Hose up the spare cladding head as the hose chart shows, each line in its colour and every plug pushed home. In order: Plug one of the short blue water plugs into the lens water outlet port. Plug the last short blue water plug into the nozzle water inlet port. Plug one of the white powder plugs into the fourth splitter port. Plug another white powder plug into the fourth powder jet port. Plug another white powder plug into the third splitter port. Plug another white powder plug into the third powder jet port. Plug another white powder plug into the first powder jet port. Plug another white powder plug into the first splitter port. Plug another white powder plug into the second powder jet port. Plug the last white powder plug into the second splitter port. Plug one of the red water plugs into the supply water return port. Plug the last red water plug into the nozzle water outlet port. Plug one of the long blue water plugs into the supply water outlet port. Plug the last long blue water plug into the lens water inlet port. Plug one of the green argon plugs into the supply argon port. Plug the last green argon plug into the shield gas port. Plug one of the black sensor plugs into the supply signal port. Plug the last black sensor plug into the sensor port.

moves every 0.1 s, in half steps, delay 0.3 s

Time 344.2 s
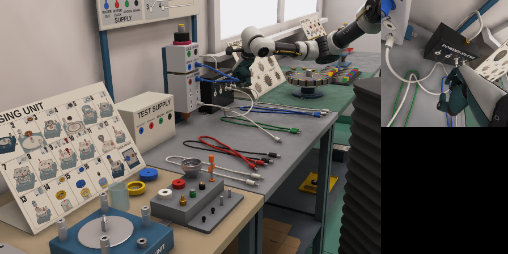C520 R550605654520597488452520585013t517527607i517567608m507543574r490540566l478539559e632568653

R501496497500500500500
hold
B499500500
B490500501
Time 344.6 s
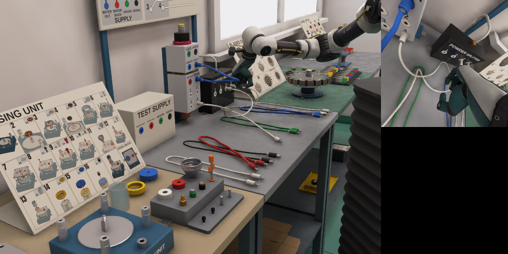C520 R551605652522597487446523581013t517527607i517567608m507543574r490540566l478539559e633566655

R502496499 B475500502
B463500503
B459500503
B466500503
B481500502
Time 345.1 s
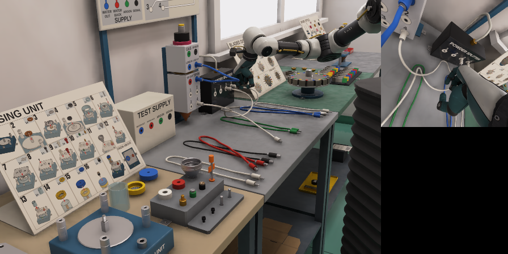C520 R553606652523596487446524580013t517527607i517567608m507543574r490540566l478539559e637566656

hold
hold
hold
hold
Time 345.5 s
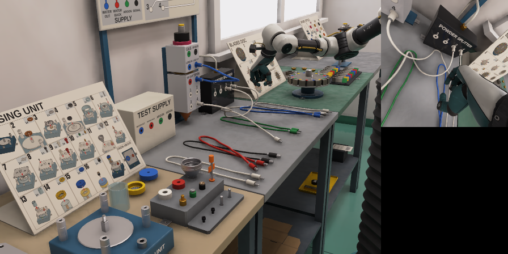C520 R570604655521597487445523580013t517527607i517567608m507543574r490540566l478539559e650566658

hold
hold
hold
hold
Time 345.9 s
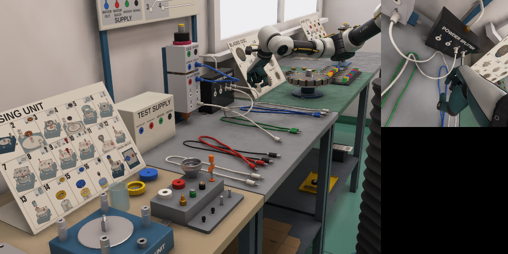C520 R566605654523597487445524580013t517527607i517567608m507543574r490540566l478539559e649566658

R500500478496486498500
R504504456492470496500
R510506436487454494500
R513508422482446495500
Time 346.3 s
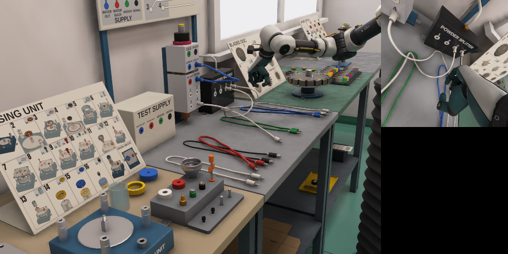C520 R568605655522597487445523580013t517527607i517567608m507543574r490540566l478539559e649566658

R513508415480442499500
R511508413478440500500
R510506414478442503500
R506504412477444508500
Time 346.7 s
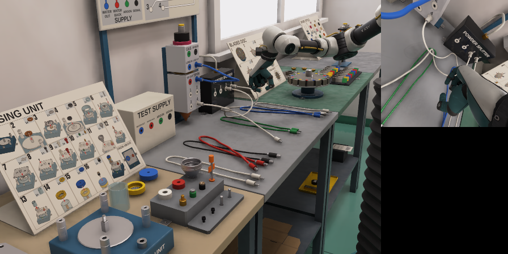C520 R569607642530594487424532557013t517527607i517567608m507543574r490540566l478539559e651566659

R501502412473448513500
R498502410471450517500
R491502412468454521500
R489504409466458525500
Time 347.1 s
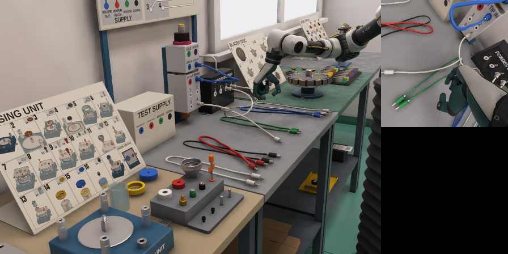C520 R572608626534593486409536519013t517527607i517567608m507543574r490540566l478539559e653568658

R490514413467466527500
R493528418469472526500
R498548436477482520500
R503560457488492511500
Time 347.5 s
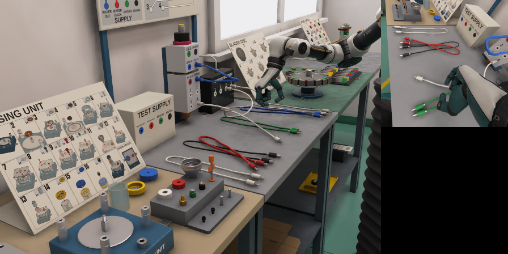C520 R570610604526593475406520473013t517527607i517567608m507543574r490540566l478539559e654574654

R507550474
R506532487
R504516495
hold
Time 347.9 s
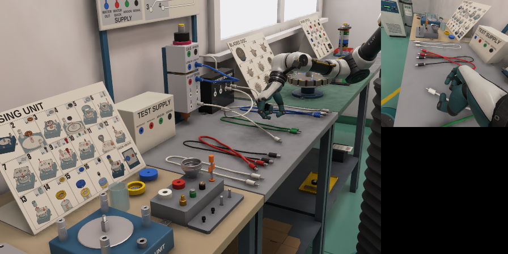C520 R569620590518591463409501458013t517527607i517567608m507543574r490540566l478539559e658588643

hold
hold
R501516487
R503536479500498500500
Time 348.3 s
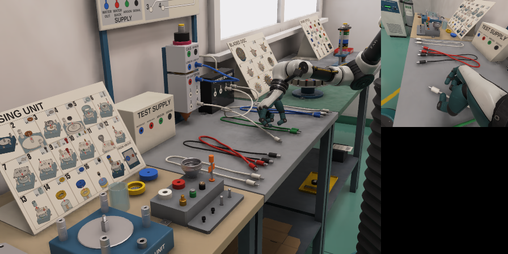C520 R570625588518591463409500458013t517527607i517567608m507543574r490540566l478539559e660591639

R503542476501496502500
R503536479
R503528483
R505520489
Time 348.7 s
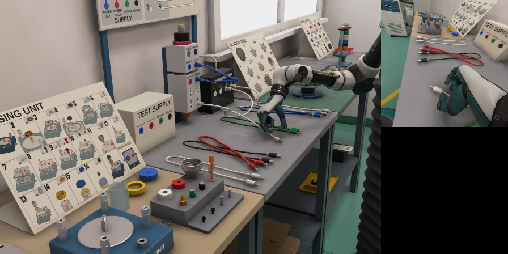C520 R570630586518591463410500457013t517527607i517567608m507543574r490540566l478539559e660594634

R504512492
R504508495
hold
hold
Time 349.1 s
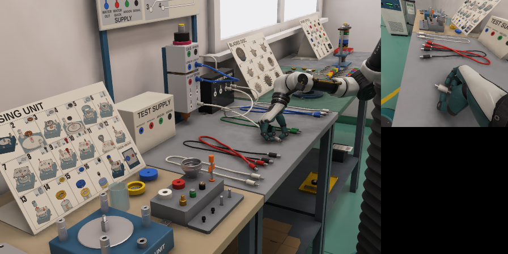C520 R571636583518591464410500456013t517527607i517567608m507543574r490540566l478539559e662598627

Rt501505500i501495500
R500498500
Ri500495500
R501496497i500495500
Ri500495500
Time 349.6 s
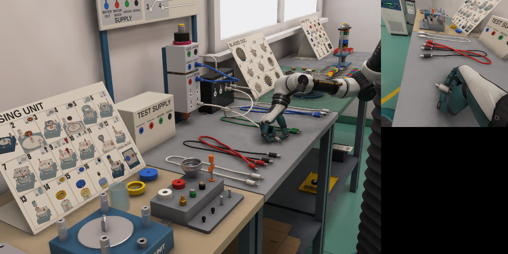C520 R571637582518592464410500456012t517528606i518566608m507543574r490540566l478539559e662599626

Rt500502500i501495500
R502498499t500506497i501493496m500500499r500500499
Rt501516491i503486490m500500497r500500497l501500498
Rt503522486i505480484
